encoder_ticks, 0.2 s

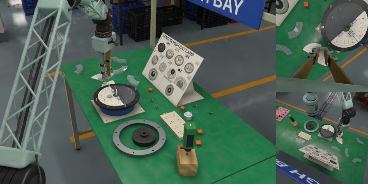R joints 37 45 80 1 55 105, 761 -538 127, 2 0 -100, -62 78 -1, 21. Torso joints 34. Camera -592 -102 913, 76 -36 -54, -43 -90 -1
2464,2555,2955,2056,2671,3239,21,34

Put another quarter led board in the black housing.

2495,2521,3004,2044,2667,3388,10,34
